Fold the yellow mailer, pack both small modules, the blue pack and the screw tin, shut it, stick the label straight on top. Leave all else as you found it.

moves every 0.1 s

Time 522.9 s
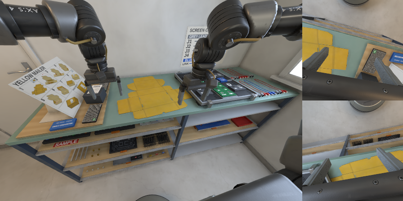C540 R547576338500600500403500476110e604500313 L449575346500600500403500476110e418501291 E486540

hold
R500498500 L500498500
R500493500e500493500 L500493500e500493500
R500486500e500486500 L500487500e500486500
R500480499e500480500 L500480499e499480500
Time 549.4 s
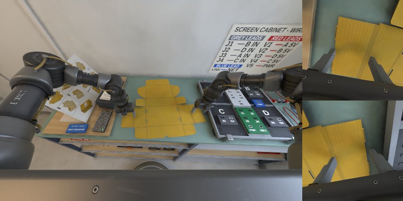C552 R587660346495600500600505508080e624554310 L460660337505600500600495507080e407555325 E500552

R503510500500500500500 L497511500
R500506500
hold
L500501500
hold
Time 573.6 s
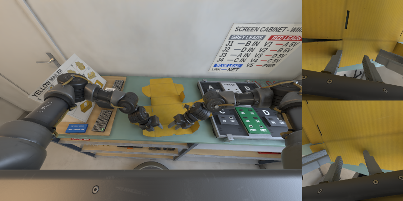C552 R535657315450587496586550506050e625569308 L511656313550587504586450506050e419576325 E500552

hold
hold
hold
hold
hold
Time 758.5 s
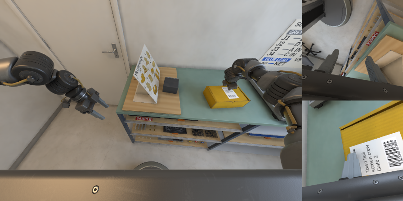C552 R653639391553579532505534406000e622566310 L441614318543590495497507600064e358545290 E500552

hold
hold
R500499500
R501498500500500500527
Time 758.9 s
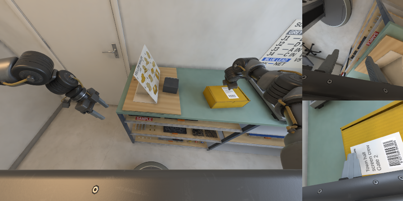C552 R653638391553579532505534406000e622565311 L441614318543590495497507600064e359545290 E500552

R505481496
R512458489500500500540
R525447478500500500535
R536452467500500500540
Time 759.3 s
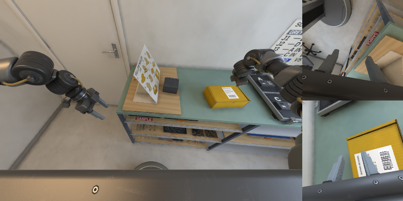C552 R657626387553579532506534406041e629558306 L441614318543590495497507600064e359545290 E500552

R545458460500500500526e540476460
R546463460500500500525e536478459
R541468464
R533472470
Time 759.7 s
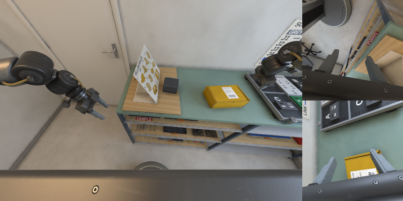C552 R675609371552579532506535406080e643550290 L441614318543590495497507600064e358545290 E500552

R520482482
R509492492
hold
hold
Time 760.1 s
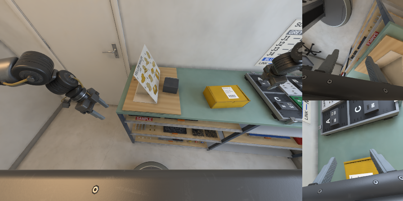C552 R679606368552579532506534406080e647548285 L441614318543590495497507600064e359545290 E500552

hold
hold
hold
hold
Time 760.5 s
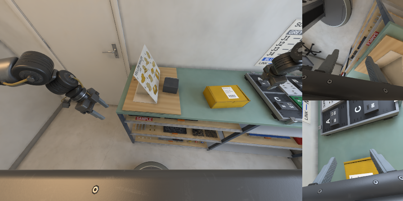C552 R679606368553579532506534406080e646548286 L441614318543590495497507600064e359545290 E500552

hold
hold
hold
hold
hold
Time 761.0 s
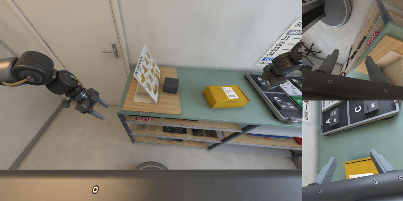C552 R679606368553579532506534406080e646548285 L441614318543590495497507600064e359545290 E500552

hold
hold
hold
hold
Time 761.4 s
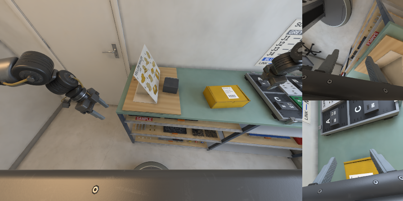C552 R679606368553579532506534406080e646548285 L441614318543590495497507600064e359545290 E500552

done
